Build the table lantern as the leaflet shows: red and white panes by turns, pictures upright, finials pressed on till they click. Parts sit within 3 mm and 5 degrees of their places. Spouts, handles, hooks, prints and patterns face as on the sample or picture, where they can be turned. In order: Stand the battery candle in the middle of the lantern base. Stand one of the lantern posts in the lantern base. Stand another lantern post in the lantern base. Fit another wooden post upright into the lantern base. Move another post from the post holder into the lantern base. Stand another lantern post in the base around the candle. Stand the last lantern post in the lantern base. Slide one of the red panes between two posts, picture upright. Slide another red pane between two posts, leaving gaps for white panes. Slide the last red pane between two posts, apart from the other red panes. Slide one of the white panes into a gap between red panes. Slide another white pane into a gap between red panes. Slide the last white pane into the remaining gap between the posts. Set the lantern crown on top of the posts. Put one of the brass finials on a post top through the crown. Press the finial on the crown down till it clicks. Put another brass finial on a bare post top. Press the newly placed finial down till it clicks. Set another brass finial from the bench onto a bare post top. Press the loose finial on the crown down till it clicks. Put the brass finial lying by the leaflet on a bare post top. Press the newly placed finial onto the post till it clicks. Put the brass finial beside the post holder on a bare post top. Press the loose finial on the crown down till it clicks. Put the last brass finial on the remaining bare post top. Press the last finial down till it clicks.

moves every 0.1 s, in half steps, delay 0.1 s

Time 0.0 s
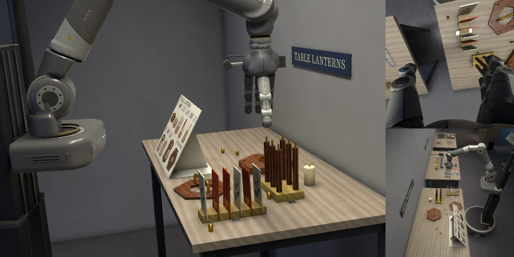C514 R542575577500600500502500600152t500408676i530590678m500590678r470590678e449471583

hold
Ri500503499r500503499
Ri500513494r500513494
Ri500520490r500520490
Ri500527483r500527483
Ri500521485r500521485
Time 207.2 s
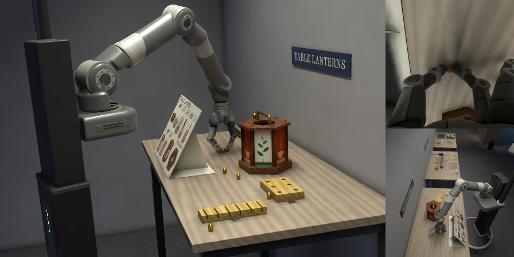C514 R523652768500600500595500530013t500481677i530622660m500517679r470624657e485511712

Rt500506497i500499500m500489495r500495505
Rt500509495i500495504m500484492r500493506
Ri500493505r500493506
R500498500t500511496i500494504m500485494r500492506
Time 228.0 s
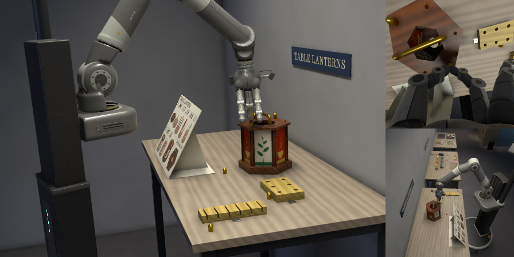C514 R546602694506600500490500400000t500489675i530620661m500507678r470623659e465474678

R500534500i500498502r500493505
R499538498498500501500t500505498i500504497m500492497
R497538500i500505496
R497526500i500505496
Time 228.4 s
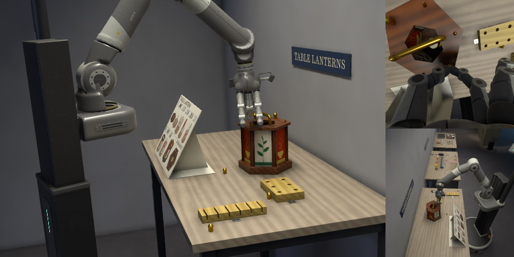C514 R547604694507600500490500400000t500490674i530615666m500509677r470614665e466474679

R497506500r500501499
R497492500
R497484500i500503497
R500482500t500504499r500501499
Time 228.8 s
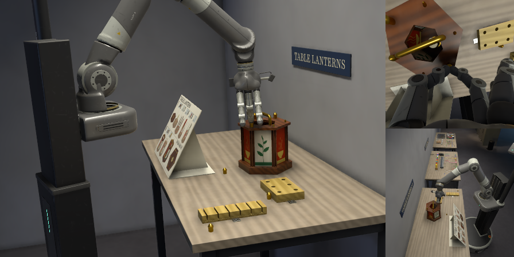C514 R546602694506600499490500400000t500490675i530617664m500507677r470615664e465473678

Rt500505499m500491497r500501500
Rt500506498i500504497m500490496r500500501
Ri500504497m500489495r500498502
Rt500507497m500487494r500499501
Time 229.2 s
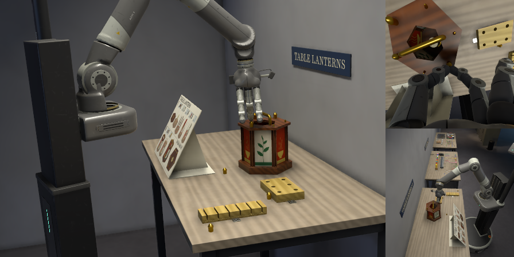C514 R546601694506600499490500400000t500489676i530616665m500508678r470617664e464473678

R498492501t500505497m500490495r500500499
R498482501t500497499i500503497m500501498r500505496
R493480498502502499500t500487500i500505495m500513500r500508493
R480488496503506500500t500484501i500505496m500517501r500508493
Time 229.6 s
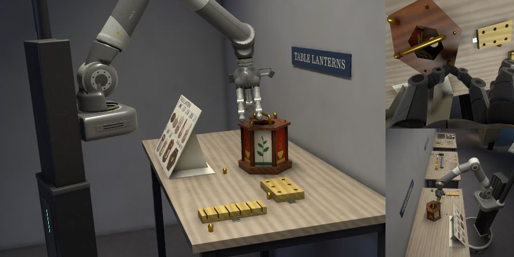C514 R546598694506600499490500400000t500488675i530618663m500509677r470618663e462472677

R461504491504512502500t500487501m500514501
R441520487505518503500
R429540482510524505500i500505496
R427558476512528508500t500499500
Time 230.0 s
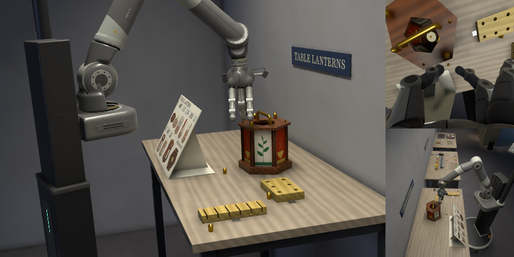C514 R536600692505600503479504402027t500474676i530622660m500524678r470624657e457468675

R436574471513532510500
R451584468515530508500
R464588470515528508500
R476588475512526508500e562534471
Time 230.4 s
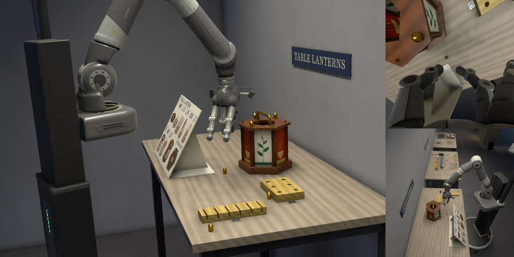C514 R523617686500599513457512410028t500473676i530625657m500525678r470624657e464472671

R485582489508526506500e563538478
R488574505504526507500
R490564522500526506500
R496552535495524504500
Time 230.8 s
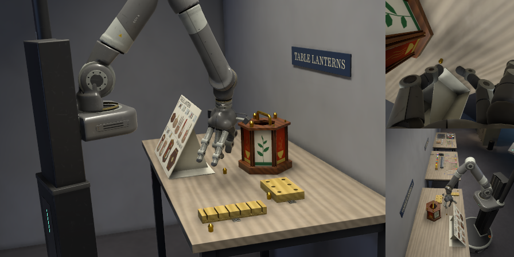C514 R520635685497598518439513422028t500473676i530625657m500525678r470624657e477480670

R501540544491520502500
R502530548490516503500
R504522544490514503500
R502514533491510502500
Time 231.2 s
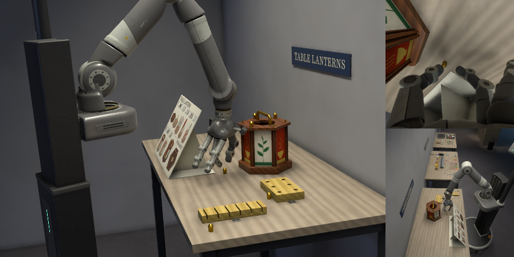C514 R520643694497599512428506431028t500473676i530625657m500525678r470624657e480486684

R501508520496506501500
hold
hold
hold
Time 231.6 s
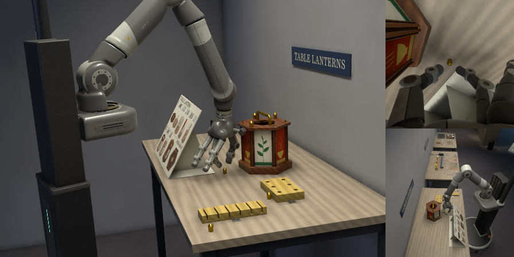C514 R520645698496599509425503434028t500473676i530625657m500525678r470624657e479487688

hold
hold
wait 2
R500514500
R500528500
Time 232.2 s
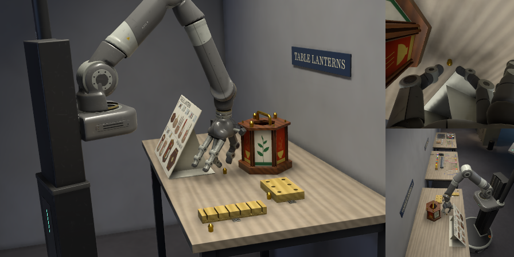C514 R520646698496599510425504434028t500473676i530625657m500525678r470624657e480488688

R502532499
R502528499
R497516500
R497506500
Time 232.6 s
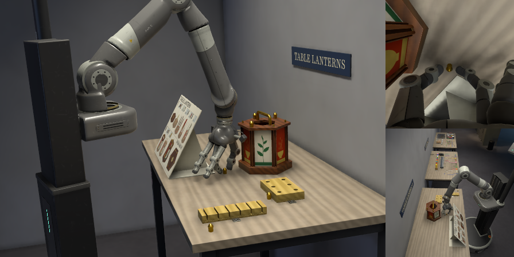C514 R520652698496599510425503434028t500473676i530625657m500525678r470624657e484492688

hold
hold
Rt500505500m500495500
hold
Rt500505500m500495500
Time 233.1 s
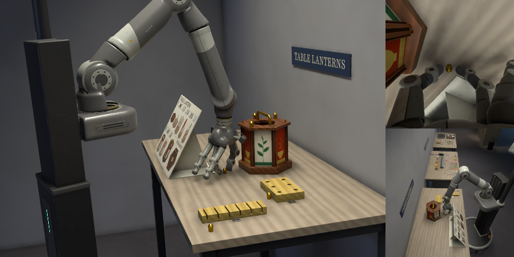C514 R520652698496599510425504434024t500475676i530625657m500522678r470624657e484492688

Rt500505500m500495500
Rt500505500m500495500
Rt500505500m500495500
Rt500501500m500499500
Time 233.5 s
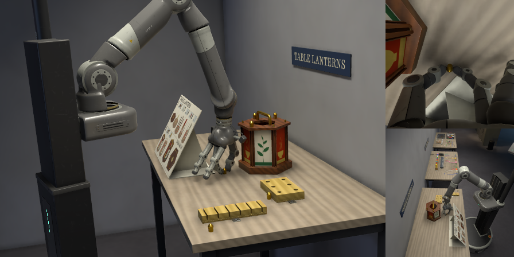C514 R520652698496599510425504434013t500481676i530625657m500517679r470624657e484492688

Rt500504498i500498502m500494497r500498502
Rt500507497i500494505m500488495r500494505
Rt500510496i500493506m500485494r500493506
R500494500t500509496i500492506r500492506
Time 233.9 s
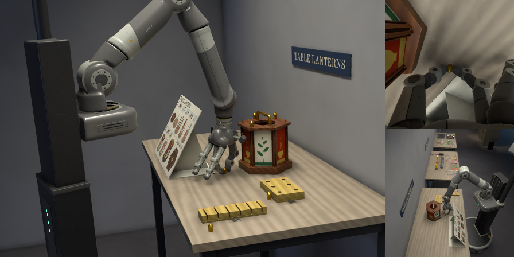C514 R520652698496599510425504434011t500481676i530620661m500516677r470620661e484492688

R500486500t500510496i500492506r500492506
R500472497i500492506r500492506
R499456493501498502500i500492505r500492505
R499452483504498505500i500492505r500492505
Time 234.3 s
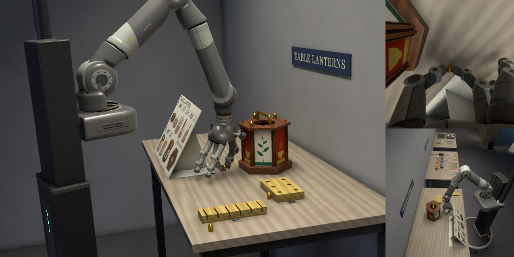C514 R520646697496599510426504433010t500481676i530610668m500515677r470610668e480488687

R496464467509496508500i500492505r500492505
R493466461511492509500i500492505r500492505
R493452461509486508500i500493504r500491504e485472445
R490430479506480500500
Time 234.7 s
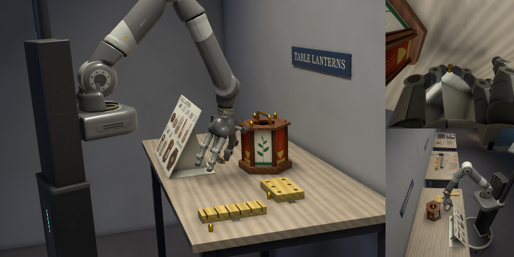C514 R518637690490598516430504429010t500481676i530601674m500515677r470600674e477482677

R493412504502476493500r500495502
R501404526498474488500
R511406541494474487500
R526414549494472490500i500498500
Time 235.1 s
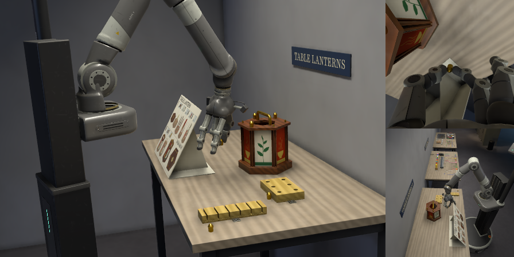C514 R519617694495599514445509417010t500481676i530599675m500515677r470595676e461471676

R541424554493472495500
R554438557493474498500i500498501
R562450557493476501500i500498501
R563458552494478505500
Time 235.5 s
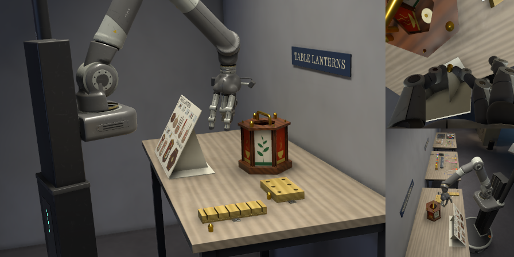C514 R529602705495600508463505407010t500481676i530596676m500515677r470595676e459470681

R560468546494480505500
R548486535495484504500
R532504525497490503500
R519516513498496501500
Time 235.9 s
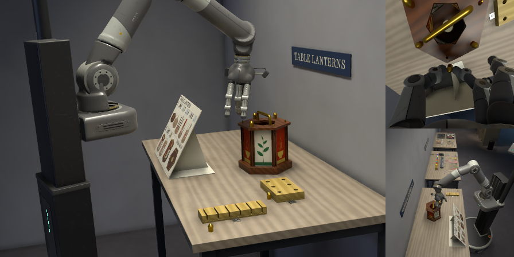C514 R540598713491600503474500403010t500481676i530595676m500515677r470595676e466477686

R508522503
R503518500
hold
hold
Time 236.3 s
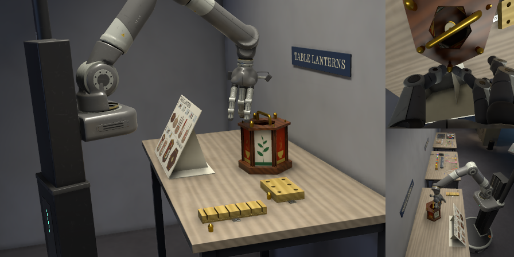C514 R541602714491600502475500403010t500481676i530595676m500515677r470595676e469479687

hold
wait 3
R500506500
R500512503
R500516503
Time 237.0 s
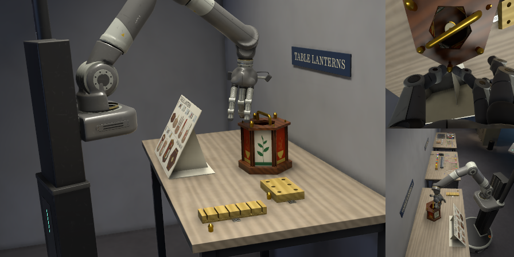C514 R541603714491600503475500403010t500481676i530595676m500515677r470595676e469479688

R500516500
R499514498
R500510500
R500506500
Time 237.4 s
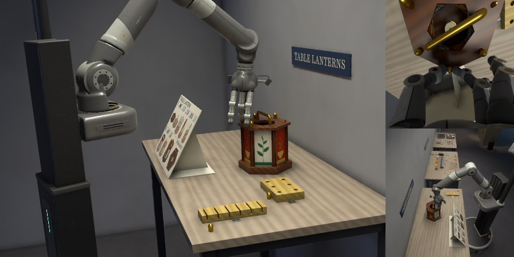C514 R541606714491600503475500403010t500481676i530595676m500515677r470595676e470480688

hold
hold
Rt500505498m500493498
Rt500501500m500499500
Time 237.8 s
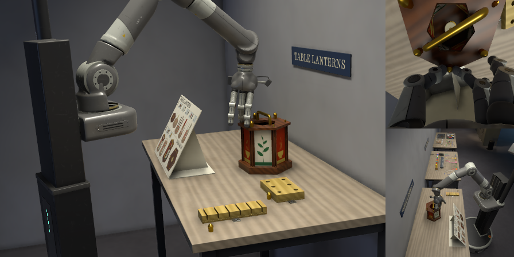C514 R541606714491600503475500403010t500482676i530595676m500515677r470595676e470480688

Rt500498500m500501500
Rt500497500m500502500
Rt500496500m500503500
hold
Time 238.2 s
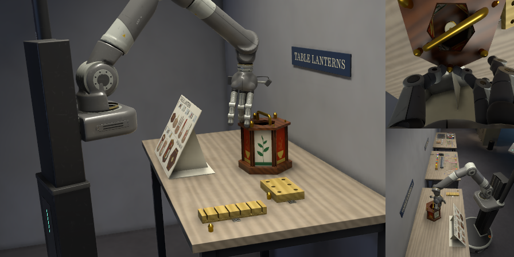C514 R541606714491600503475500403015t500479676i530595676m500518678r470595676e470480688

Ri500504498r500504498
Ri500516491m500502500r500515492
R500494500t500499500i500520489r500520489
R500486500i500519488r500519488
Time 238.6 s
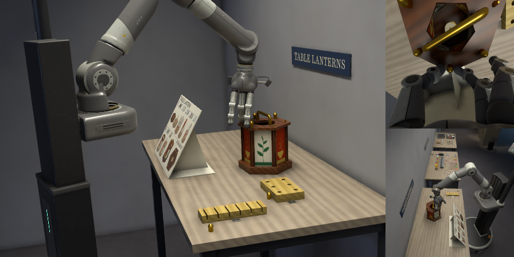C514 R541606714491600503475500403020t500477676i530605671m500521678r470604672e470480688

R500480500499498498500i500514490r500514490
R499480498498498494500i500509492r500510492
R499484498498500491500
R497490500498500491500i500503497r500503497
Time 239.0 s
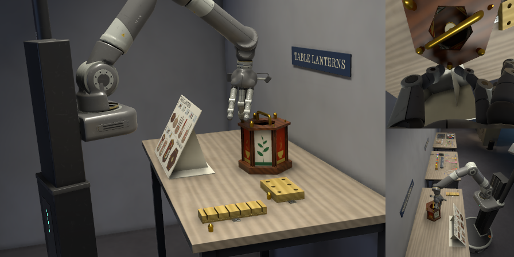C514 R541602714494600501475500403021t500476676i530622659m500521678r470622659e467477688

R500494500r500502498
R500498500
hold
hold
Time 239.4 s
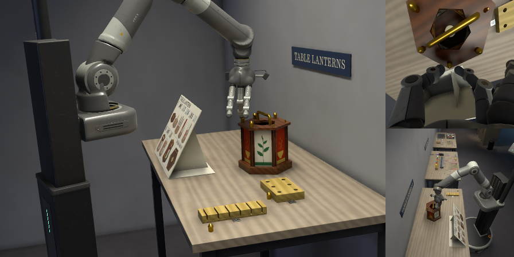C514 R541601714497600501476500403021t500476676i530624657m500521678r470624657e465477688

hold
Rt500505500m500495500
hold
Rt500505500m500495500
Rt500505500m500495500
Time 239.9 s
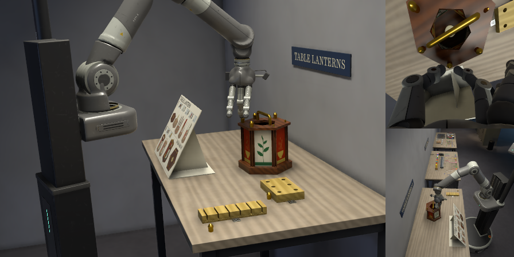C514 R541601714497600501476500403014t500480676i530624657m500517678r470624657e465477688

Rt500505500m500495500
Rt500505500m500495500
Rt500505500m500495500
Rt500505500m500495500
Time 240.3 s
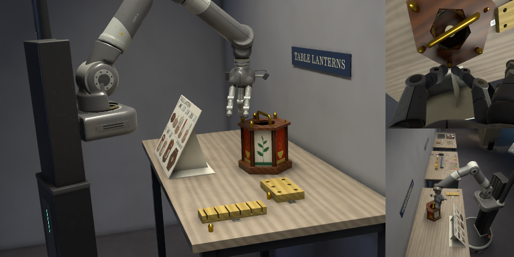C514 R541601714497600501476500403003t500485676i530624657m500512678r470624657e466477688

R500504500t500505500m500495500
R499514498t500505498i500499501m500491496r500499501e506502495
R499526498t500514494i500495505m500479490r500494505
R499534498t500510496i500493506m500485493r500493506
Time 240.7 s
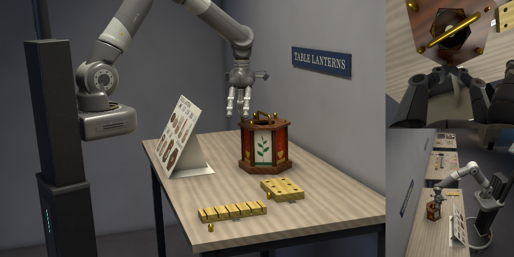C514 R541603714497600501475500403000t500489676i530624658m500508678r470624658e467477687

R497540500500500500500t500505498i500492506m500491497r500492506
R497540500i500496503m500492497r500493505
R497528500i500497502r500496503
R499508498i500499501r500500501
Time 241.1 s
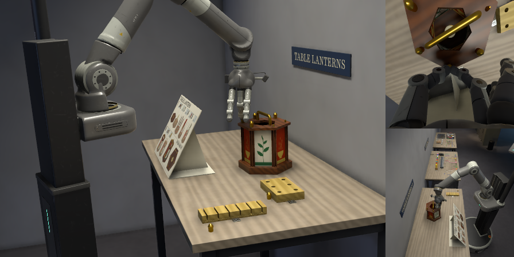C514 R541604714498600501475501403000t500490674i530616664m500510677r470615665e467477688

R499492498
R500484500i500501499r500501499
R500482500r500504497
Rm500491497
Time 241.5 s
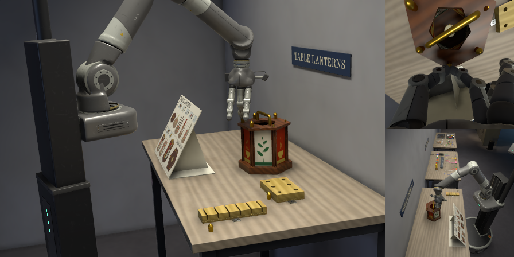C514 R540601714497600501475500403000t500490675i530615665m500508678r470614666e465476687

Rt500506498i500499500m500489496r500505496
Ri500498501m500488495r500502498
Rt500508497i500498502m500487494
R499492498t500506497i500500501m500490495r500502498
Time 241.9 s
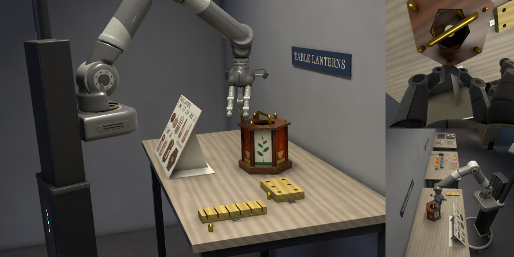C514 R541601714497600501475500403000t500490676i530614665m500508678r470616664e465476687

R500482497t500498499i500504497m500500498r500505496
R501476483499498498500t500489500i500509493m500511499
R505474459499494496500t500486500i500510492m500515500
R508480433499488496500t500488501m500512501r500505496
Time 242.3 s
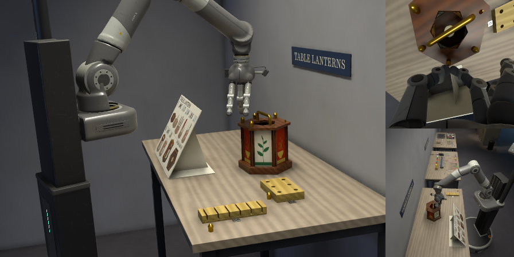C514 R541597711498600500477500403005t500484675i530621661m500513677r470619662e462474684

R512494409499484493500i500502498r500505496
R511508396499484493500r500504496
R511514393499484493500t500499500
R511516393499482493500r500503497
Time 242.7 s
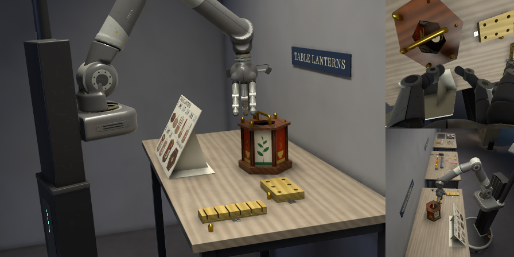C514 R543596691503600500488500401023t500476676i530624657m500522678r470622660e461471676

R511516393499482493500r500503497
R511516393499484493500
R511520393498484491500
R511526396498484491500r500503497
